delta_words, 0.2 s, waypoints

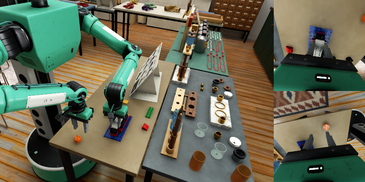R -208 641 557, 0 100 0, -95 0 32, 45. L -58 686 637, 1 100 0, -96 1 29, 30. Base. Camera 1475, 5 59 81, 100 -8 0

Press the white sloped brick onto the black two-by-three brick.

R right 0 tipaway 0 L right 1 down 7 tipaway 0 close 30 B500500500
